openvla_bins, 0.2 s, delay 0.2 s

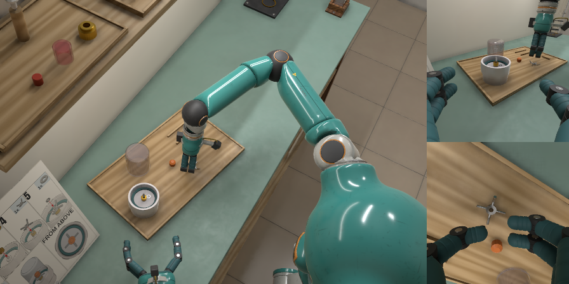R -71 61 1502, -9 59 80, -16 79 -60, 22, tips 0 -21 130, 12 19 131, -12 19 130. L -159 266 1271, -19 -71 68, 98 -11 17, 108, tips 0 63 145, 12 -62 147, -12 -62 147. Base. Camera 1321, 9 -57 -82

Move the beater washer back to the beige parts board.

128 128 128 128 128 128 37 128 130 130 128 126 129 128 127 128 128 128 128 128 128 128 218 128 128 128 128 128 128 128 128 128 128 128 128
